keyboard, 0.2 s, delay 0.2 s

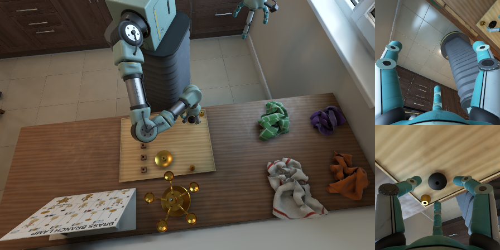R 6 956 463, 0 100 0, -55 0 83, 73, tips 0 -44 146, 38 22 147, -39 22 147. L 264 584 753, 0 100 0, -34 0 -94, 142, tips 0 82 147, 71 -41 147, -71 -41 147. Base. Camera 1010, -2 92 39, 100 2 0

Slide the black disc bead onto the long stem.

R> x1
